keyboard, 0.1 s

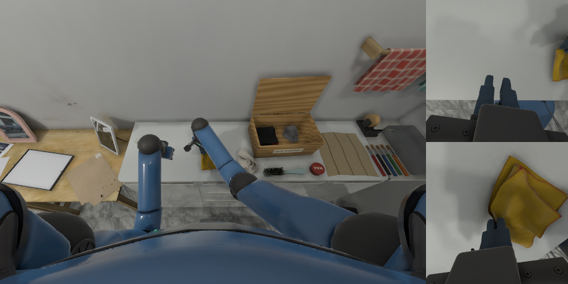R -51 788 430, 3 100 -2, 79 -4 -62, 3. L -217 691 357, 0 95 31, 98 5 -17, 14. Base. Head 0 58. Camera 832, 0 85 53, 100 0 0

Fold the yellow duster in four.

R> d3 r8 s2 i1
